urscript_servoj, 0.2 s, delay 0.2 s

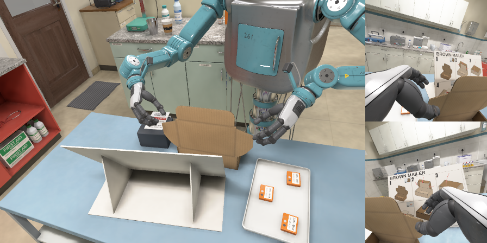R joints 58 8 -15 51 68 -68 5, 636 -66 194, -22 76 -62, 96 28 0, 34, tips 15 22 124, 21 71 126, 4 71 125. L joints 30 65 -40 126 22 -47 116, 505 228 195, 41 -67 -62, -85 -53 0, 59, tips 15 -10 124, 21 -84 126, 4 -84 126. Torso joints 382. Base. Camera 1012 478 676, -52 -59 -62, -69 72 -11
servoj([1.0122, 0.1385, -0.2615, 0.8942, 1.1851, -1.1953, 0.0793]) # right
rq_move(165) # right
set_thumb([0.015, 0.022, 0.124]) # right
set_index([0.021, 0.071, 0.126]) # right
set_middle([0.004, 0.071, 0.125]) # right
servoj([0.5181, 1.1305, -0.7068, 2.1997, 0.3774, -0.8206, 2.0244]) # left
rq_move(98) # left
set_thumb([0.015, -0.010, 0.124]) # left
set_index([0.021, -0.084, 0.126]) # left
set_middle([0.004, -0.084, 0.126]) # left
set_torso([0.382])
set_base([0.000, 0.000, 0.0000])

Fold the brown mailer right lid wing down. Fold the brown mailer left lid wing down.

servoj([0.9963, 0.1246, -0.2685, 0.9023, 1.1755, -1.1776, 0.0835]) # right
rq_move(189) # right
set_thumb([0.015, 0.026, 0.124]) # right
set_index([0.021, 0.065, 0.126]) # right
set_middle([0.004, 0.067, 0.125]) # right
servoj([0.5210, 1.0968, -0.7160, 2.1824, 0.3580, -0.8303, 2.0163]) # left
rq_move(124) # left
set_thumb([0.015, -0.015, 0.124]) # left
set_index([0.021, -0.079, 0.126]) # left
set_middle([0.004, -0.078, 0.126]) # left
